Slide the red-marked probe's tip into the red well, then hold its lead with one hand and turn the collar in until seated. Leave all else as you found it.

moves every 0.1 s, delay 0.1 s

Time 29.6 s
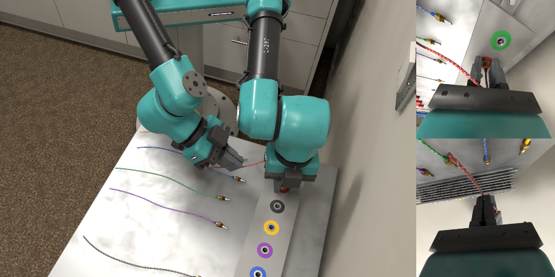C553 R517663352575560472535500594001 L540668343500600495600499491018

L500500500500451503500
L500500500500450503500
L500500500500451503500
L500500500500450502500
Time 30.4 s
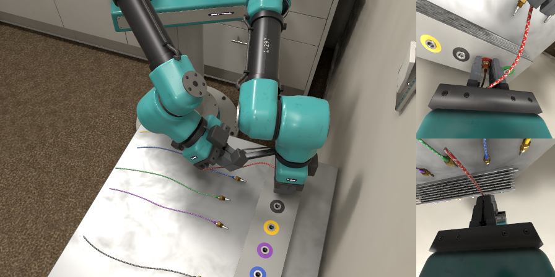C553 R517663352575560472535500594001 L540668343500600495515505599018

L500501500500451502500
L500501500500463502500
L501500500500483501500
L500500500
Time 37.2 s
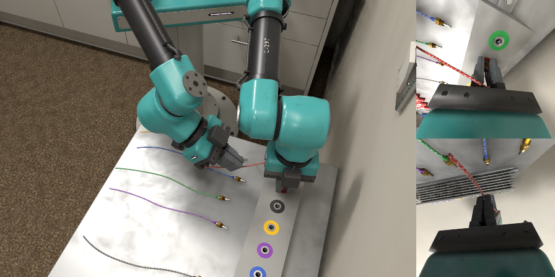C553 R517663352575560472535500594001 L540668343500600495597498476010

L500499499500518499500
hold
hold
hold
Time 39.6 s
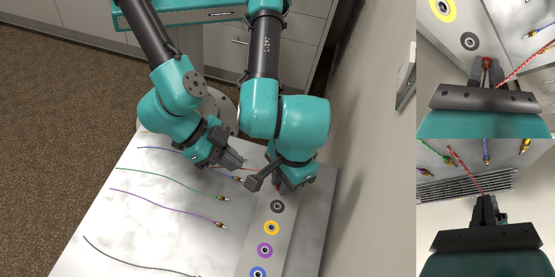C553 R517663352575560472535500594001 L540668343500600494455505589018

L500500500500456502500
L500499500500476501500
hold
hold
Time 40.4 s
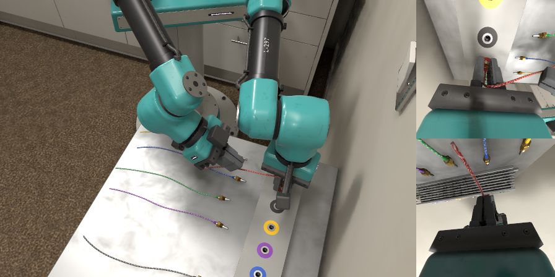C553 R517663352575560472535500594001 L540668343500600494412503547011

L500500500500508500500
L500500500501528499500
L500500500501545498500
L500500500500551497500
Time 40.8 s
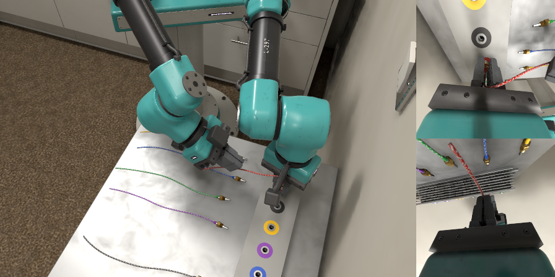C553 R517663352575560472535500594001 L540668343500600495429503570010

L500500500499552497500
L500500500500552497500
L500500500500552497500
L500500500500551497500
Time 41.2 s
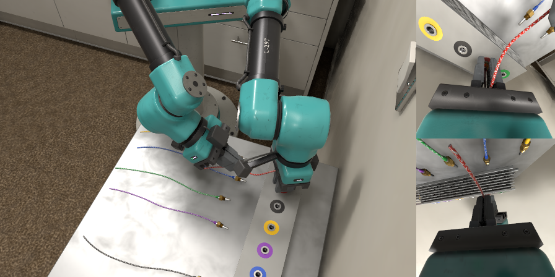C553 R517663352575560472535500594001 L540668343500600495490505599010

L500500499500551497500
L500500499499553497500
L500500499499553497500
L500500499500551497500
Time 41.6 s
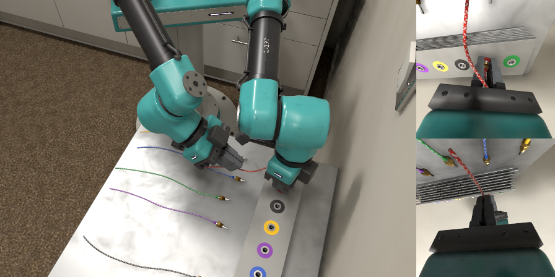C553 R517663352575560472535500594001 L540668343500600495570504571010

L500500499500551497500
L500500499499552497500
L500500499499552497500
L500499499500553497500
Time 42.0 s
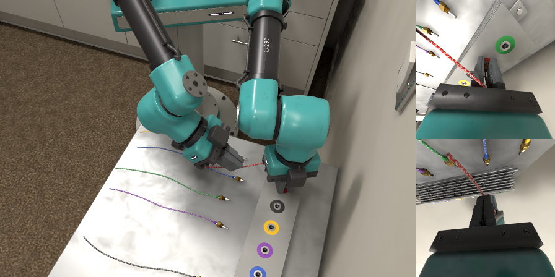C553 R517663352575560472535500594001 L540668343500600495600500501010

L499499499500544498510
L499499499500523499508
L500500499500508500500
hold
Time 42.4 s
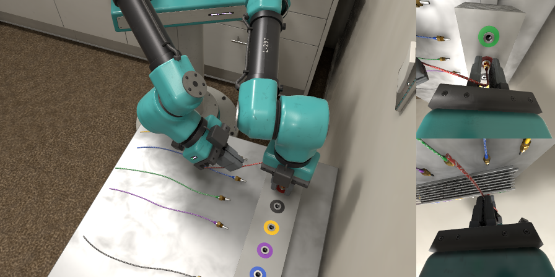C553 R517663352575560472535500594001 L539668343500600495588497453018

L501499500500492500500
L501499500500472501500
L500500500500455503500
L500501500500448503500
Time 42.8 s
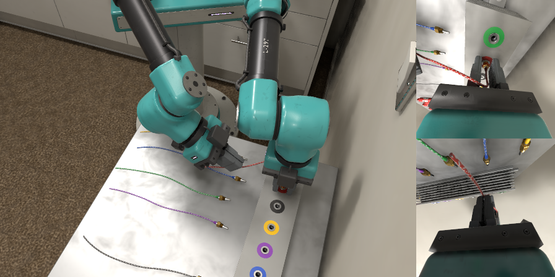C553 R517663352575560472535500594001 L540668343501600495595498469018

L500500500500448503500
L500500500500448503500
L500500500500448503500
L500501500500449502500
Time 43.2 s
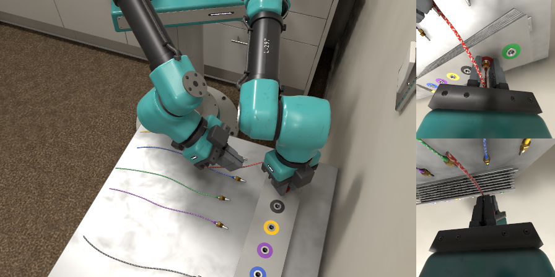C553 R517663352575560472535500594001 L540668343500600495584503554018

L500500500500448502500
L499500500500448503500
L500500500499449503500
L500500500500448502500
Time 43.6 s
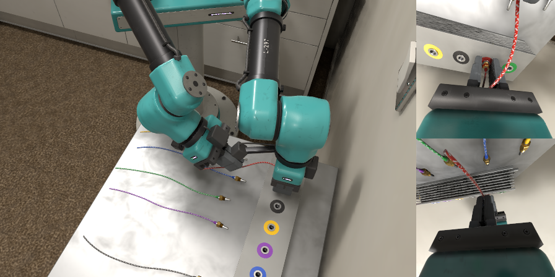C553 R517663352575560472535500594001 L540668343500600495522505597018

L500500500500448503500
L499501500500448503500
L501500500500448502500
L500500500500448502500
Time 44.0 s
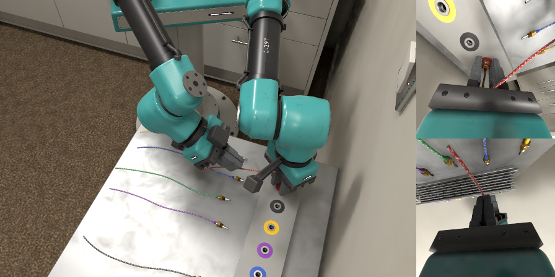C553 R517663352575560472535500594001 L540668343500600495446504584018

L500500500499457502500
L500500500499477501500
L500499500500493501500
hold
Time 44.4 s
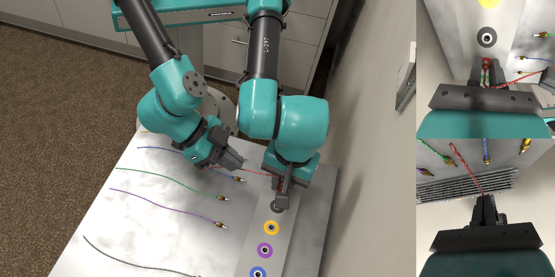C553 R517663352575560472535500594001 L540668343501600494412503548018

L500500500500500500482
hold
hold
L500500500
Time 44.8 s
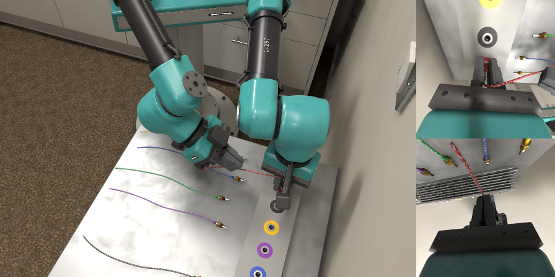C553 R517663352575560472535500594001 L540668343500600494412503547010

L500500500500508500500
L500500500500528499500
L500500500501545498500
L500500500500552497500
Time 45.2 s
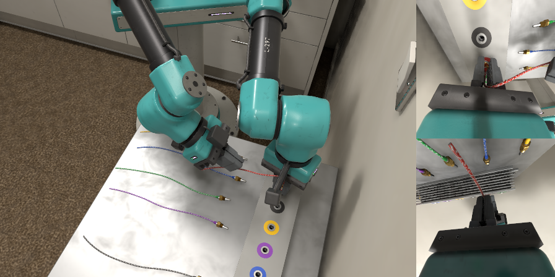C553 R517663352575560472535500594001 L540668343500600495428504570010

L500500500500552497500
L500500500500552497500
L500500500500552497500
L500500500499552497500
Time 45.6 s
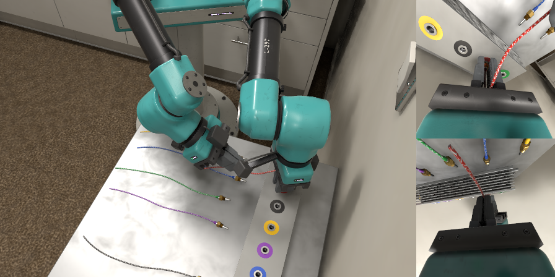C553 R517663352575560472535500594001 L540668343500600495499505600010

L500500499499553497500
L500500499500552497500
L500500499500552497500
L500500499499551497500
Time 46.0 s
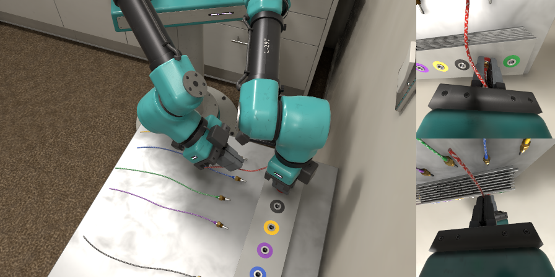C553 R517663352575560472535500594001 L540668343500600496563504578010

L500500499499552497500
L500500499499553497500
L500500499500553497500
L500500499500552497500
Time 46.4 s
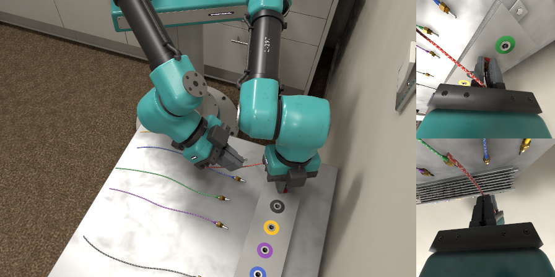C553 R517663352575560472535500594001 L540668343500600495600500501010

L499500499500544498500
L499499499500524499500
L500499499500507500500
R498501500
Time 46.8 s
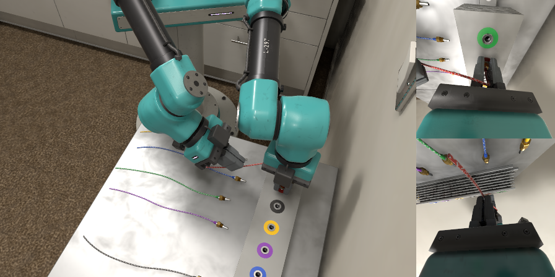C553 R517663352575560472535500594001 L540668343501600495588497453010

hold
L499499499499500500510
L499499499499500500508
hold
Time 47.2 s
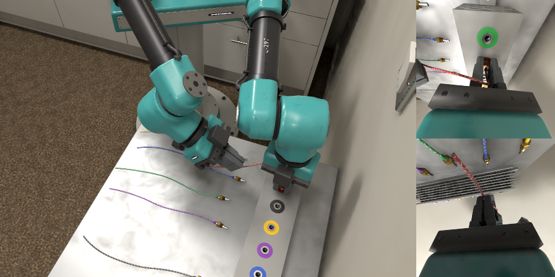C553 R517663352575560472535500594001 L540668343501600495588497452012

hold
R500500500 L500500500
L500500500500484501500
L500500500500463502500
L500500500500451503500
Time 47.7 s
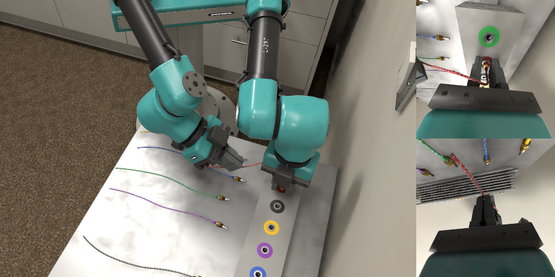C553 R517663352575560472535500594001 L540668343501600495592497461018

R500500500 L500500500500449503500
L501500500500449503500
L500500500500448503500
L500500500500447503500
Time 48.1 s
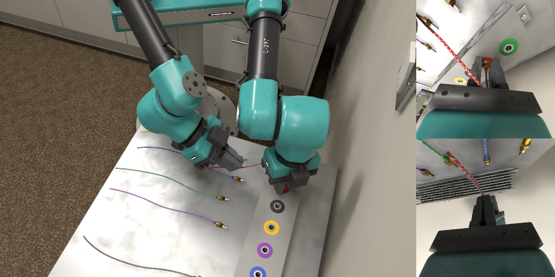C553 R517663352575560472535500594001 L540668343500600495597501525018

L500500500500448502500
L500501500500448502500
L500501500499448503500
L500500500499448503500
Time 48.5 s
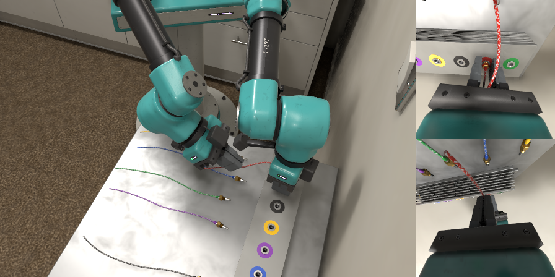C553 R517663352575560472535500594001 L540668343500600495542504591018

L500499500500448503500
L499501500500448503500
L500501500500448502500
L501500500500448502500
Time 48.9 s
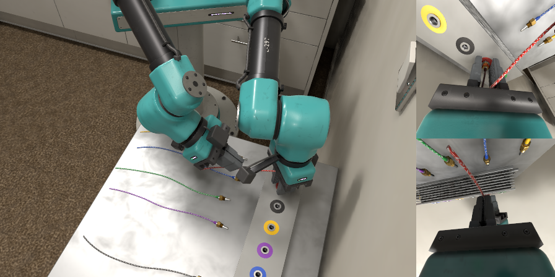C553 R517663352575560472535500594001 L540668343500600495465505594018

L500500500500449503500
L500499500500464502500
L500500500500485501500
hold
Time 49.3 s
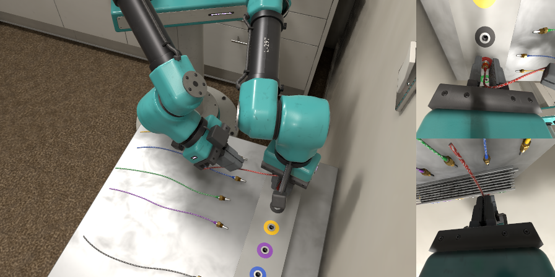C553 R517663352575560472535500594001 L540668343500600495415503553018

L501499500500500500482
L500500500
hold
hold
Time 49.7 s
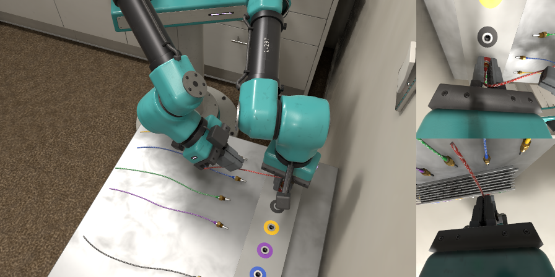C553 R517663352575560472535500594001 L540668343500600495412503548011

hold
L500500500500515499500
L500500500500537498500
L500500500500549498500
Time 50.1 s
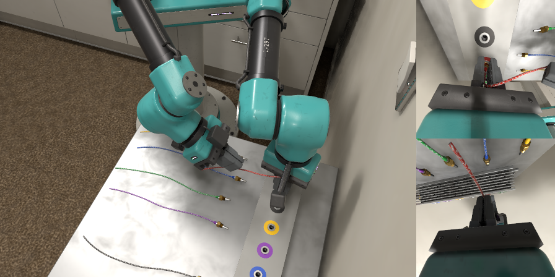C553 R517663352575560472535500594001 L540668343500600495421504561010

L500500500500552497500
L500500500500552497500
L500500500500552497500
L500500499500552497500
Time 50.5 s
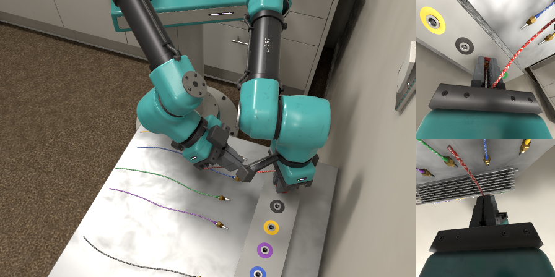C553 R517663352575560472535500594001 L540668343500600495478505597010

L500500499500552497500
L500500499499551497500
L500500499499552497500
L500500499500553497500
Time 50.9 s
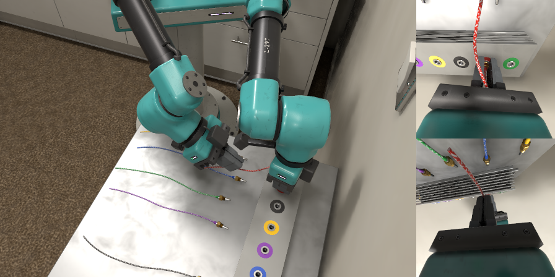C553 R517663352575560472535500594001 L540668343500600495553504585010

L500500499500553497500
L500500499499552497500
L500500499499552497500
L500500499500552497500
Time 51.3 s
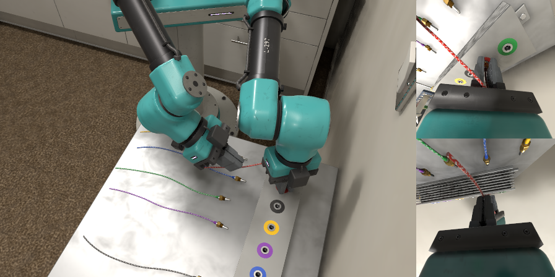C553 R517663352575560472535500594001 L540668343500600495599500513010

L500500499500551497510
L499500499500537498508
hold
L500499500500488501500
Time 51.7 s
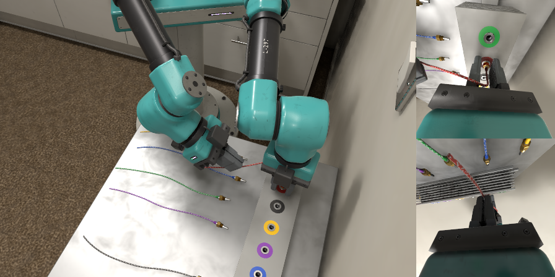C553 R517663352575560472535500594001 L539668343500600495588497453018

L501499500499464502500
L501500500500451503500
L500500500500448503500
L500501500500448503500
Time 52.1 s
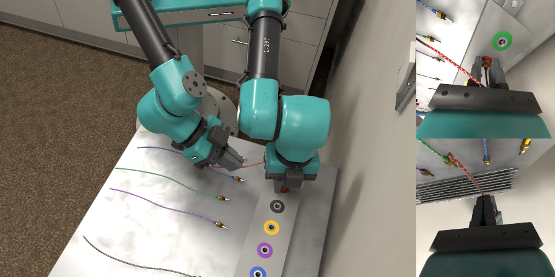C553 R517663352575560472535500594001 L540668343500600495600500505018

L500499500500448502500
L500500500500448503500
L499500500500448503500
L501500500500447503500
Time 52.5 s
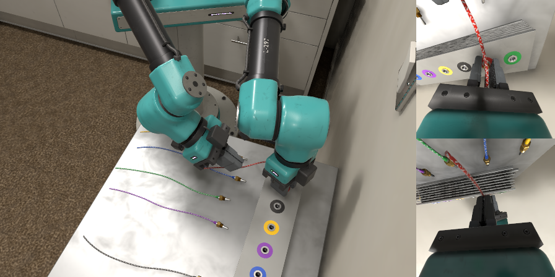C553 R517663352575560472535500594001 L540668343500600495574503567018

L500501500500448502500
L500500500500449502500
L499500500500449503500
L500500500499448503500
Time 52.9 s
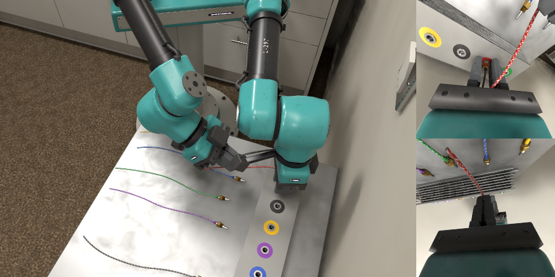C553 R517663352575560472535500594001 L540668343500600495495505600018

L500500500499447502500
L500500500500448503500
L500501500500449503500
L501500500500464502500
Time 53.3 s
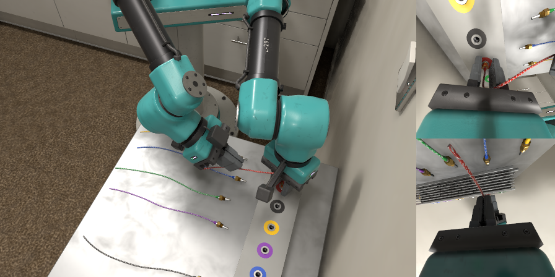C553 R517663352575560472535500594001 L540668343500600495426503567018

L500499500500484501500
L500500500
L500500500500500500482
hold
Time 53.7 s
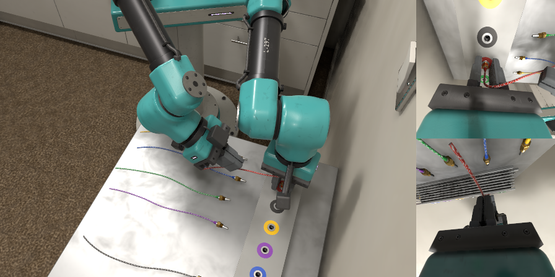C553 R517663352575560472535500594001 L540668343500600495412503547018

hold
hold
L500500500500501500500
L500500500500516499500
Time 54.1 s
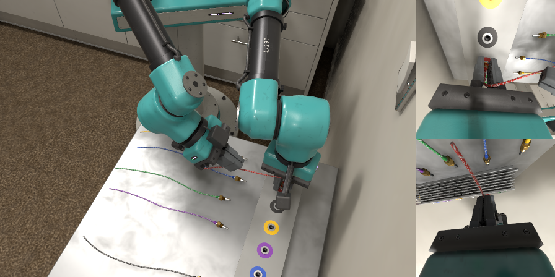C553 R517663352575560472535500594001 L540668343500600495412503547011

L500500500500537498500
L500500500500548497500
L500500500500551497500
L500500500500552497500
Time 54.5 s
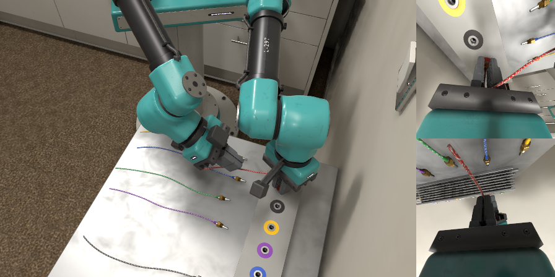C553 R517663352575560472535500594001 L540668343500600495450505586010

L500500500500552497500
L500500500500552497500
L500500499500552497500
L500500499500552497500
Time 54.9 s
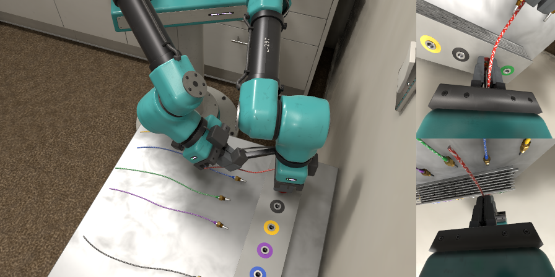C553 R517663352575560472535500594001 L540668343500600495526505596010

L500500499500553497500
L500500499499552497500
L500500499499552497500
L500500499500552497500
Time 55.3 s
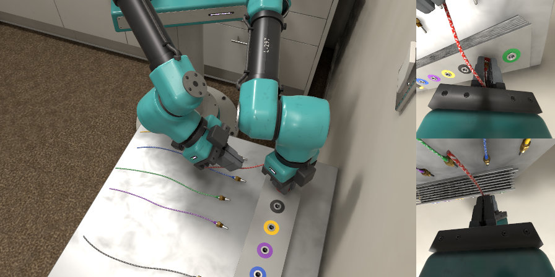C553 R517663352575560472535500594001 L540668343500600495586502550010

L500500499500553497500
L500499499500553497500
L500499499500552498500
L499499499499537498500
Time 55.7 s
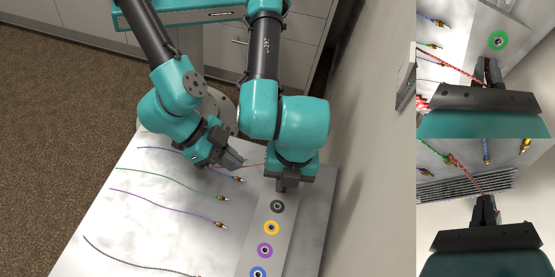C553 R517663352575560472535500594001 L540668343500600496597498474010

L499499499499516499500
hold
R498501500
L499499499500500501510
